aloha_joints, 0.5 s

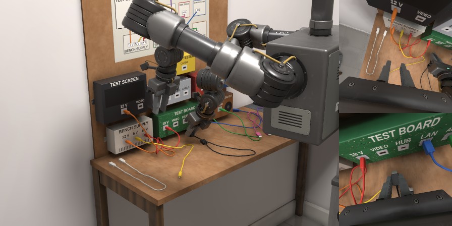R joints 93 0 -123 97 -68 -34 21, 577 -72 39, 57 -10 -82, -19 -98 -1, 19. L joints 119 22 -117 113 -63 4 -6, 539 158 215, 26 -3 -97, -9 -100 0, 26. Torso joints 727. Base. Camera -486 1358 780, 59 -73 -35, -78 -63 -2
[2.069, 0.379, -2.044, 1.965, -1.108, 0.061, -0.113, 0.23, 1.622, -0.007, -2.151, 1.690, -1.186, -0.600, 0.359, 0.17, 0.727, 0.000, 0.000, 0.000]

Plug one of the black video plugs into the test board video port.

[2.069, 0.379, -2.044, 1.968, -1.109, 0.060, -0.110, 0.23, 1.671, -0.010, -2.110, 1.597, -1.173, -0.523, 0.255, 0.09, 0.727, 0.000, 0.000, 0.000]
